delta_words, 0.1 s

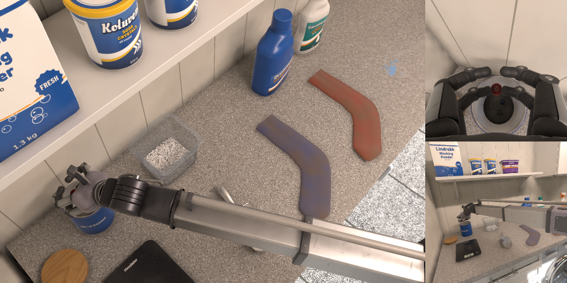R -348 874 408, -76 56 34, 41 0 91, 12, tips 18 -14 131, 18 14 130, -18 16 131, -18 -16 131. Camera 1946, 1 85 53, 100 -1 0

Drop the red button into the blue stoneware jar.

R left 11 up 2 away 4 cw 3 open 1t500500499i500500500m500486492r500513492
